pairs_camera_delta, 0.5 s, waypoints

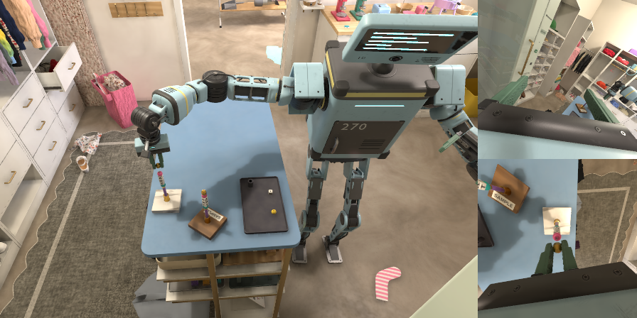R -298 20 1151, 1 71 70, -97 17 -17, 17. L 609 14 853, -80 47 -37, -59 -73 35, 110. Base. Camera 1046, -1 -71 -71

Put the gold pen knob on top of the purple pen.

R: position x=+1 y=+13 z=+1 grip=-6 | L: position x=+0 y=+0 z=+0
